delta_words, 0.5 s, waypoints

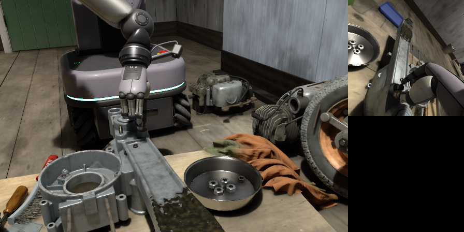R -75 252 567, 1 100 1, -10 1 -99, 10, tips 13 23 105, 13 55 105, 5 37 59, -8 34 54. Camera 465, -1 39 92, 100 4 0

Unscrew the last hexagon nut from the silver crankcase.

R left 1 down 1 away 1 cw 62 tipleft 1 close 1t500500500i500500500m500500503r500500502
